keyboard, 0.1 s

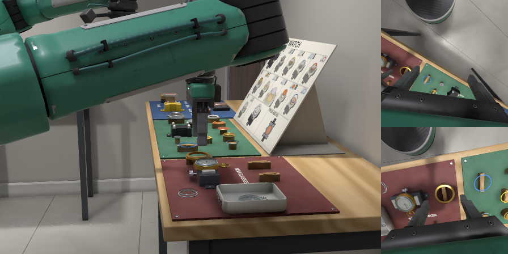R 20 262 1028, 0 100 0, -13 0 99, 71. L -154 146 1119, 0 100 0, -49 0 87, 110. Camera 329, 0 23 97, 100 0 0

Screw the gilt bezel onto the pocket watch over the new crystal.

R> f4
